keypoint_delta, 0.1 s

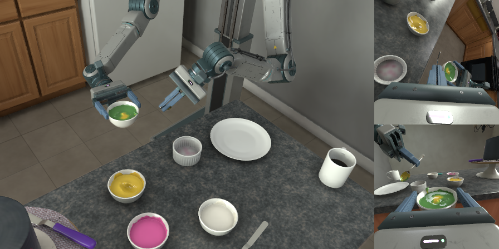R -160 731 876, 56 2 -83, -83 0 -56, 101. L -24 655 809, -70 66 -27, -70 -56 44, 2. Camera 815, 4 67 75, 100 -7 0

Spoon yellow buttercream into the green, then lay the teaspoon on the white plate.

R500500500492499495507499505 L568524475496504530489502537
